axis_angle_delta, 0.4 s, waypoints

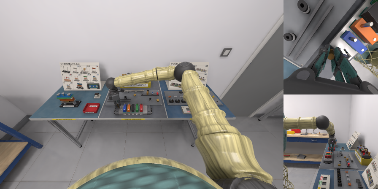R 722 102 50, 1 -1 -100, -97 -24 -1, 16. Head -10 42. Camera 133 -15 677, 73 -13 -67, -17 -99 0

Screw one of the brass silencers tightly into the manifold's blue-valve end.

position: -0.1 0.0 0.0; rotation: 0.05 -0.01 -1.00 11.0; gripper: 3.1
